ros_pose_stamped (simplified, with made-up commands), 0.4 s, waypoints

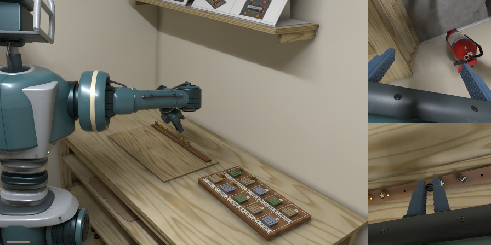R 527 -500 959, 27 -42 -87, -84 -55 0, 12. L 317 156 1373, 0 0 -100, 0 100 0, 110. Base. Camera -1032 -379 1688, 91 -8 -41, -7 -100 5
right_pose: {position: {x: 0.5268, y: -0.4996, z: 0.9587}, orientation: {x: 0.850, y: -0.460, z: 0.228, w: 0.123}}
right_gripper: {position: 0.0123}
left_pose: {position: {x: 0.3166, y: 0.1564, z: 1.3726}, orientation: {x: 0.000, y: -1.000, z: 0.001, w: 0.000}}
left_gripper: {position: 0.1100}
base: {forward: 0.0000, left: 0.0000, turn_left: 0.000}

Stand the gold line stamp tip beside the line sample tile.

right_pose: {position: {x: 0.3984, y: -0.5644, z: 0.9794}, orientation: {x: 0.846, y: -0.466, z: 0.225, w: 0.126}}
right_gripper: {position: 0.0073}
left_pose: {position: {x: 0.3165, y: 0.1561, z: 1.3727}, orientation: {x: 0.000, y: -1.000, z: 0.001, w: 0.000}}
base: {forward: 0.0000, left: 0.0001, turn_left: 0.000}
